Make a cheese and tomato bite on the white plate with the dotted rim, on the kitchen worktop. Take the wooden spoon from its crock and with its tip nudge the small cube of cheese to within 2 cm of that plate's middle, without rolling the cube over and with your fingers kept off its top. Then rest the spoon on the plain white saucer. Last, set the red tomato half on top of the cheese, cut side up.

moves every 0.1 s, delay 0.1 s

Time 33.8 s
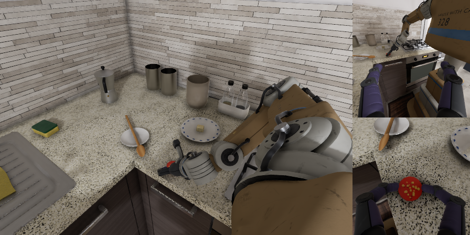C535 R497635371467571563589500546043t500468631i500528630e569556353 L423585262588513546547493412126t500575646i500426647e391566183

R507475506500502500500
R512475511500504500500
R518478519500507499500
R525486530500512499500
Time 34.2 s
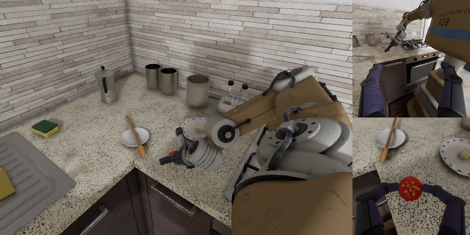C535 R501623376470570565591501542043t500468631i500528630e572547353 L423585262588513546547493412126t500575646i500426647e391566183

R530491538500515499500
R531495539500516499500
R530496539500516500500
R529496539500516500500
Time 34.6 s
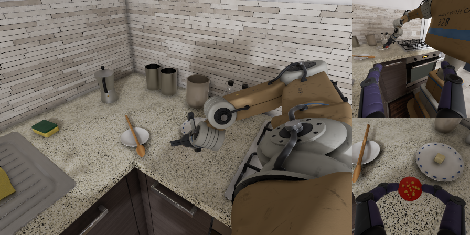C535 R512621391484570569597500523043t500468631i500528630e574545352 L423585262588513546547493412126t500575646i500426647e391566183

R527496536500515500500
R525496532501514499500
R520496527501511500500
R516496521501509500500
